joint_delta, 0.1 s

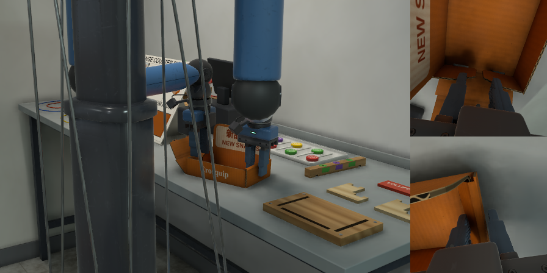R joints -24 -13 104 1 -88 29, 337 -95 36, 4 4 -100, -8 -100 -5, 28. L joints -24 -9 103 0 -94 -71, 354 92 55, 1 -1 -100, -100 8 -1, 34. Torso joints 789. Base. Camera -890 -682 468, 83 50 -25, 52 -85 0

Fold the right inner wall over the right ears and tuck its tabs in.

R484511473483505515478 L501502480498511500502 T499 B500500500
